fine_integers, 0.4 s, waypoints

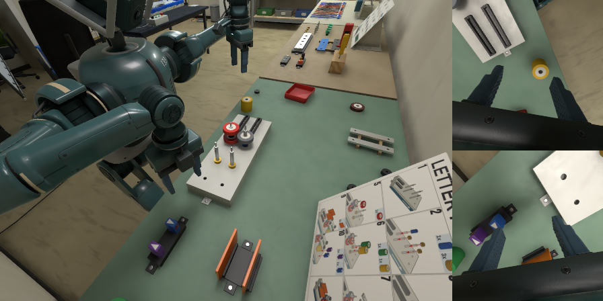R 341 -199 146, 0 0 -100, 38 93 0, 67. L 285 265 244, 0 0 -100, -77 64 0, 67. Base. Camera 585 -421 542, -34 63 -70, 90 44 -5
34070,-19885,14596,-6016,-30805,-61,6707,28461,26453,24350,-13346,28424,-15,6673,0,0,0

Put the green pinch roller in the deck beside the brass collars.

34462,-29726,13596,-8232,-30277,131,6706,28405,26530,24366,-13379,28446,-94,6673,6,-43,8
